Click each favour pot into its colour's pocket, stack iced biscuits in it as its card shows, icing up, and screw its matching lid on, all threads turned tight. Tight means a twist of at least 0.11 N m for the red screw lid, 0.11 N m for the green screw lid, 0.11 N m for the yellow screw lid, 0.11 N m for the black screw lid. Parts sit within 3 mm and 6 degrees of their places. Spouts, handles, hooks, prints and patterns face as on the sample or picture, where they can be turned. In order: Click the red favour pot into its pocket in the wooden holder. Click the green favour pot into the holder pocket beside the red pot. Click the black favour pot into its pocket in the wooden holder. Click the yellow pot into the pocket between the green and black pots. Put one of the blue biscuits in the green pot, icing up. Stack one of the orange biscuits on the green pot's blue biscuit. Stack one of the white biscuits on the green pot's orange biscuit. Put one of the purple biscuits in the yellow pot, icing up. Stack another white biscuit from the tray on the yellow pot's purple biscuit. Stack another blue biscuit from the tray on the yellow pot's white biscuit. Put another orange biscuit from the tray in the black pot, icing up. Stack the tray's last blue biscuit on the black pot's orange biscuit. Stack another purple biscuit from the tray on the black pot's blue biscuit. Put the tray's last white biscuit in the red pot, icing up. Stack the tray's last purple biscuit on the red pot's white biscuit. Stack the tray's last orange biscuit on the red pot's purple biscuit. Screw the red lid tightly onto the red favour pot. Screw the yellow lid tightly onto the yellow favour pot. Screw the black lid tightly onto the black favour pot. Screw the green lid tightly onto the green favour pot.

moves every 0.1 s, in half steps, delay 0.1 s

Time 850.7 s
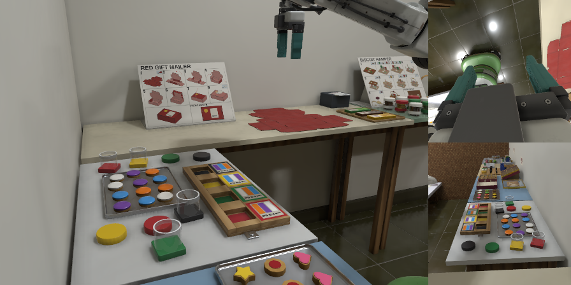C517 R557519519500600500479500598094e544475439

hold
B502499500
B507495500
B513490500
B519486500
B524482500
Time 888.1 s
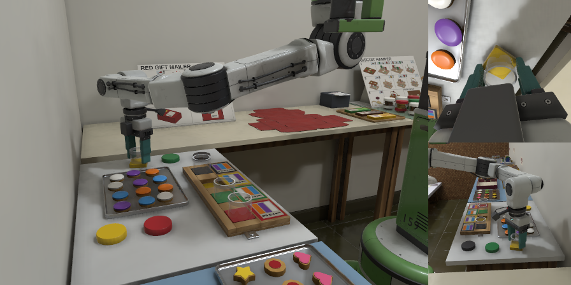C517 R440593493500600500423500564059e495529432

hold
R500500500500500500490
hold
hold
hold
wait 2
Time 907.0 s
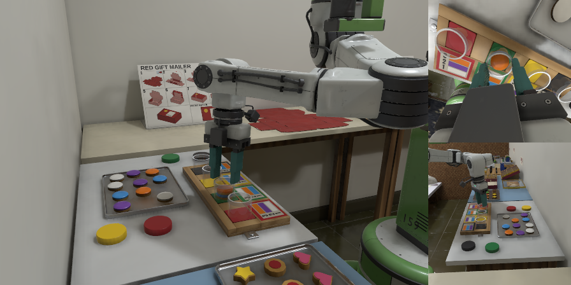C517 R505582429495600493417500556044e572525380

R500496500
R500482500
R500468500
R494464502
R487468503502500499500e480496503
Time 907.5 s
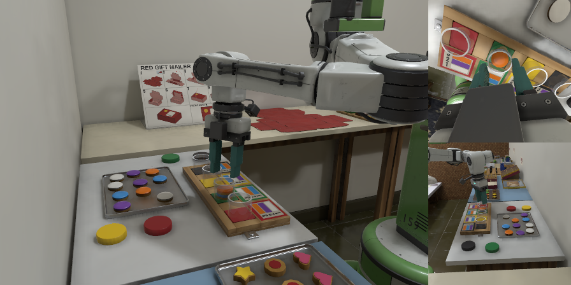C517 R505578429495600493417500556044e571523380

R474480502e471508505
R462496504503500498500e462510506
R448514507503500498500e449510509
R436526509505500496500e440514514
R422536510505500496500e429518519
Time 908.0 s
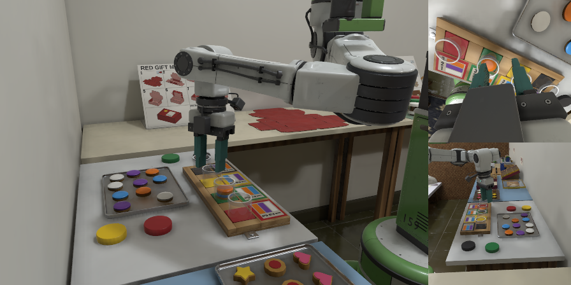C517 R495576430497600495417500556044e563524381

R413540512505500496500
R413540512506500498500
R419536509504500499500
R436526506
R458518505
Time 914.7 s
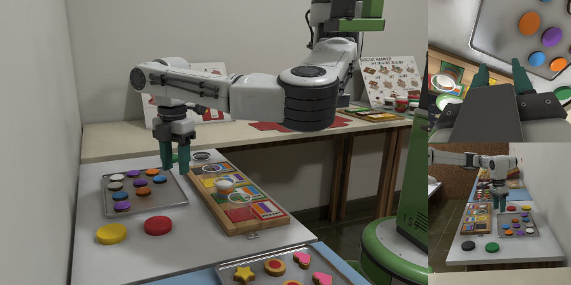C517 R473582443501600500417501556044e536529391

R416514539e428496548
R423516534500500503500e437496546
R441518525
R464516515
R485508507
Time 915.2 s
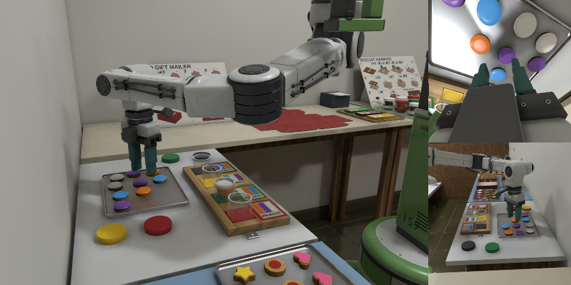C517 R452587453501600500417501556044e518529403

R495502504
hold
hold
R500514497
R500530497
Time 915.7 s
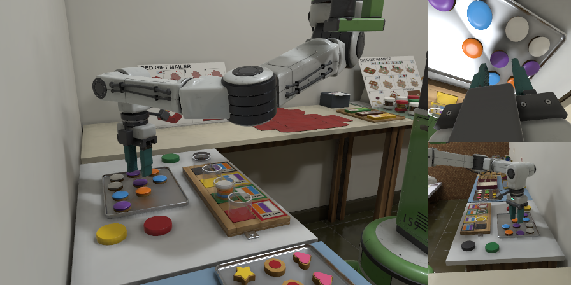C517 R450588454500600500417500556044e516529405

R502534499
R500526500
R500514500
hold
hold
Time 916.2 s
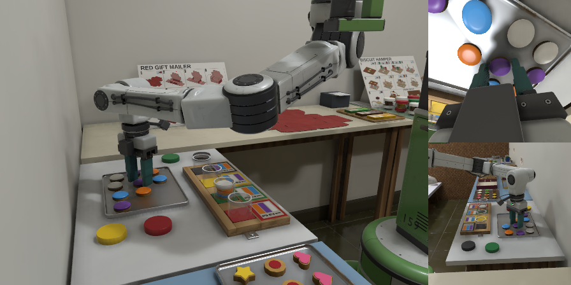C517 R450595454500600500417500556044e517533405

R500500500500500500491
hold
hold
hold
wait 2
R501496502
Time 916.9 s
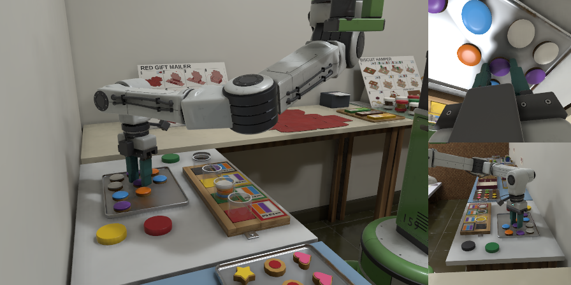C517 R450595454500600500417500556037e517533405

R503484500
R507472500
R523466497
R545466496500498500500e526484472
R570466492500496500500e542488463
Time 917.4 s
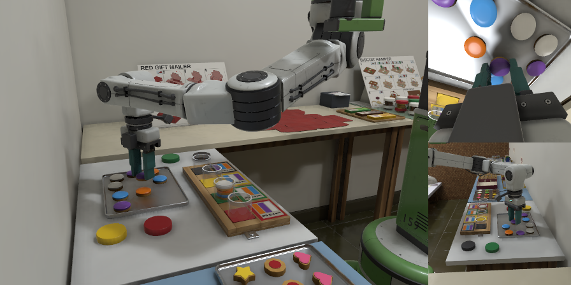C517 R453589454500600500417500556037e518532404

R587466491500494500500e556488454
R594464491502494499500
R594464491502494499500
R594466491499494498500
R592468492499494498500e557490469
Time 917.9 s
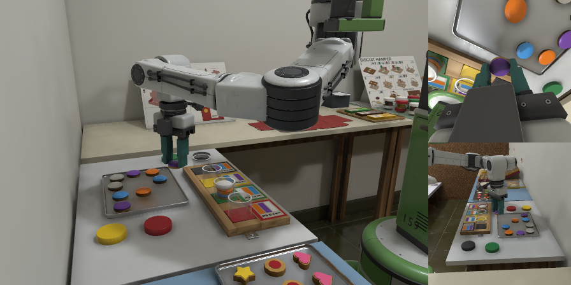C517 R477580451499600500414499552037e532529393

R578474493e550490474
R564482494502496499500e544498481
R549496495e536504488
R539508498e528508491
R527520499499498498500e521512494
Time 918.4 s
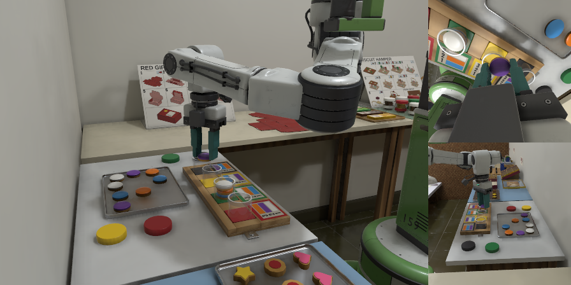C517 R494576450499600500413499549037e546528386

R517528499
R509528498500498500500
R504522499
R502512499
R500504500
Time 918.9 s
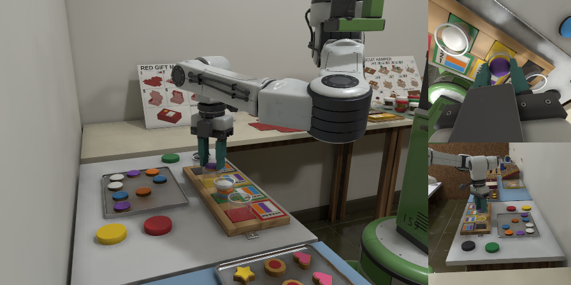C517 R498582449500600500412500548037e550532386

hold
hold
R500498500500500500507
hold
hold
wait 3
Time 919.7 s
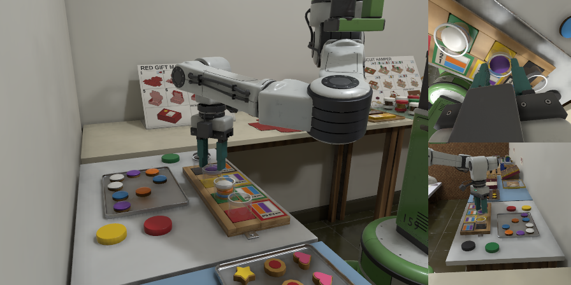C517 R498582449500600500412500547044e550532386

R498492501
R497478502
R482474503
R460482508500498500500
R437496513
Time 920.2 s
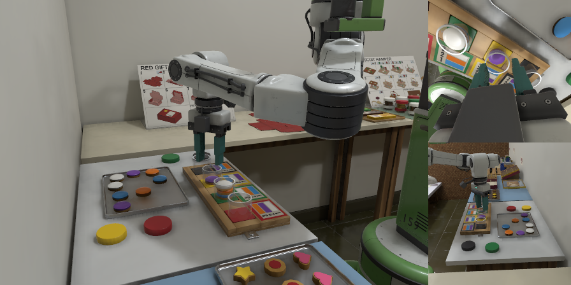C517 R495578450500600500412500547044e548530386

R415510518500498500500e431492528
R401516518500496500500
R396516519500496500500
R396516522
R396518522500498503500e428498551
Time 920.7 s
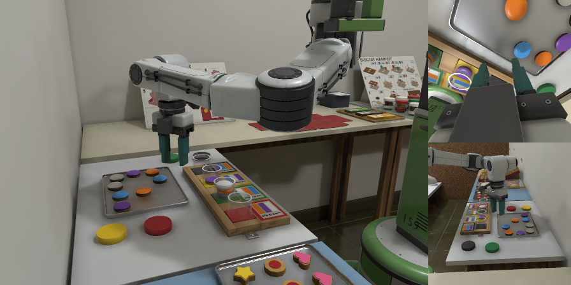C517 R471581454501600500411501545044e530529394

R395518521500496503500e430494554
R395518521e431494558
R397518521500496500500e435498563
R402516520e439496565
R418512515500498503500e450494556
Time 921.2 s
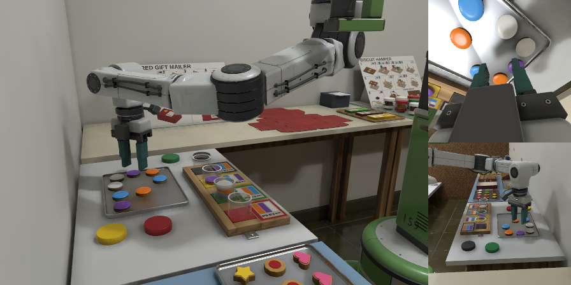C517 R443586460501600500409501542044e511529410

R440508511500498503500
R465504507
R485502504
hold
hold
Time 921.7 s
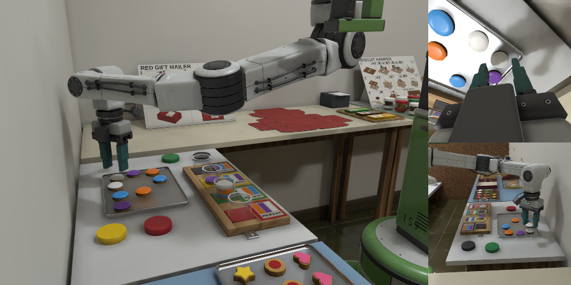C517 R432588462500600500409500541044e502528420

R502516499500492500500
R502530499500486500500
R500534500500490500500
R500526500
R501516502
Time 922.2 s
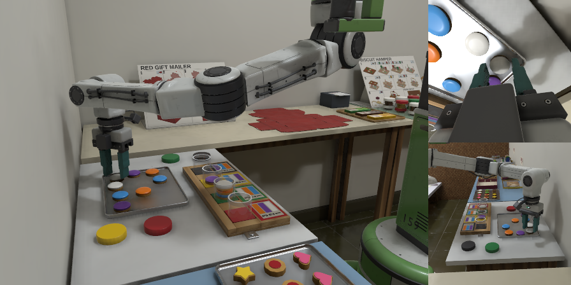C517 R432594462500600500406500535044e503531420

hold
R500498500
hold
R500498500498498501491
hold
R502500499500500500500
hold
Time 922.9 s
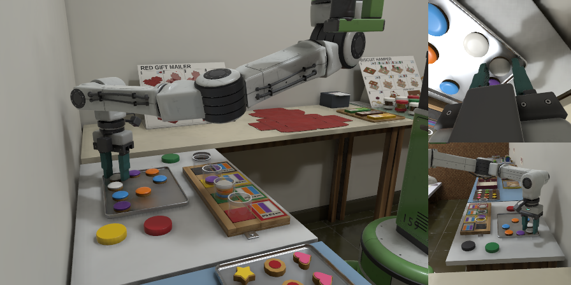C517 R432595462500600500406500534044e503532420

hold
hold
R500496500
R500482500
R506466501
R525462496e513478475
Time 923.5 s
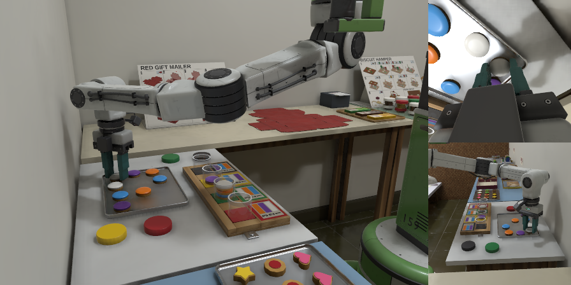C517 R432594462500600500406500534037e503531420

R548466491498502501500
R575472485497504502500
R595478482496504501500
R605480479496504501500e561500438
R607480478496504501500e564492438
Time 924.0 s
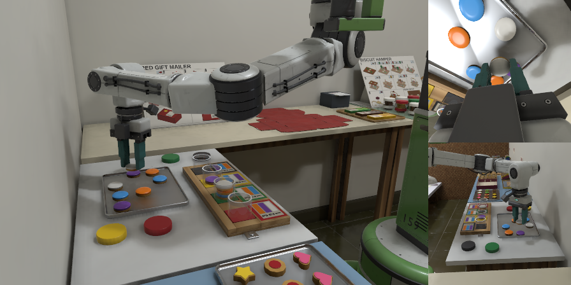C517 R447585459498600498407499536037e512529408

R607478478497504500500
R608480480496506498500
R608480480496506501500
R605480479496504501500e567490459
R599482482497504500500e565488463
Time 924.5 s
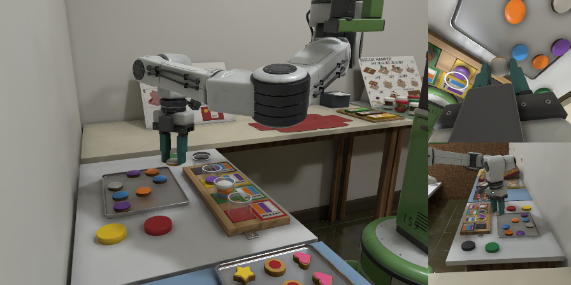C517 R475580454496600494409499541037e530528394

R589488484499504498500e563492467
R570502486
R548514491499502498500
R526522498
R512522499
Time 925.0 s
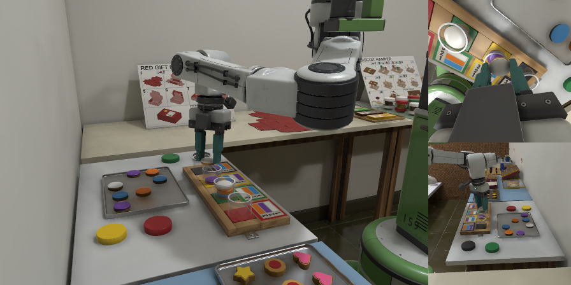C517 R496579450496600492410499543037e545527386

hold
hold
R500500500
hold
R500500500500502500507
hold
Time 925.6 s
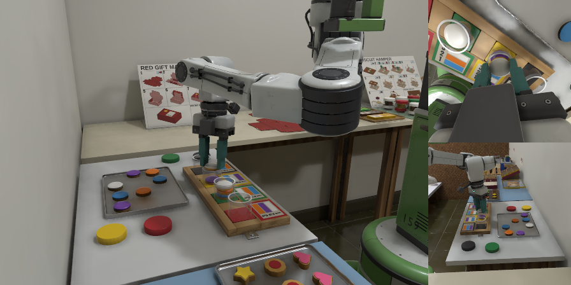C517 R498582450496600492410500544037e547529386

hold
hold
R500496500
R497484500
R490472497
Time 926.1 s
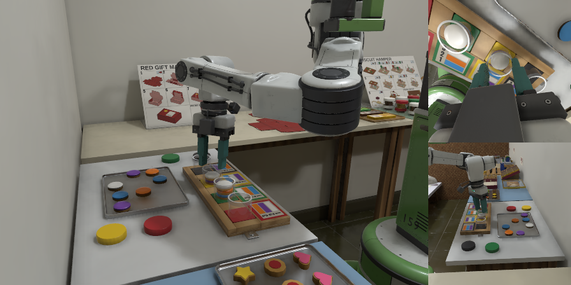C517 R498581450496600492410500544044e547529386

R470478493502502499500
R446494486503504498500
R421506480503504498500e470496510
R403514476504506499500e461498518
R395518475504508499500e455496520
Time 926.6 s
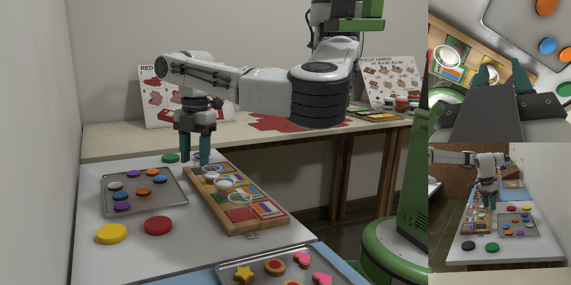C517 R484579446497600494412500547044e542527388

R394518473506508498500
R392518472506508498500
R394518473504508499500
R396518474502508499500e441496538
R403518476502508499500e442490540
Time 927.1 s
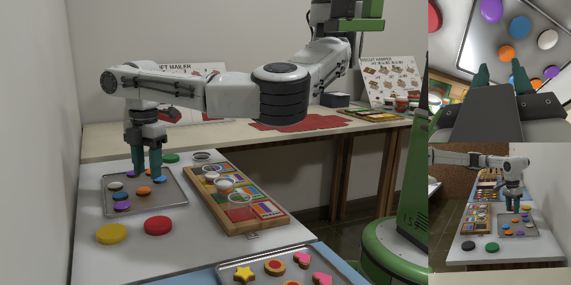C517 R456584439500600500415500553044e528527395

R427518481
R455518487500504503500
R478512494
hold
hold
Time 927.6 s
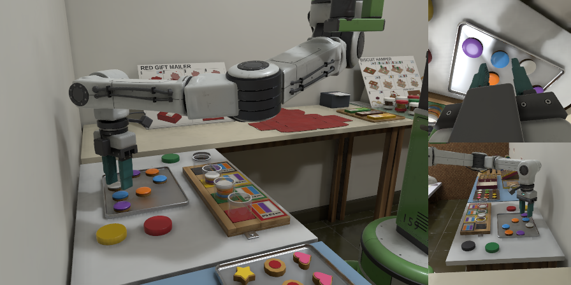C517 R442588435500600500417500556044e518527402

hold
R500516500
R500530500
R500534500
R502526499
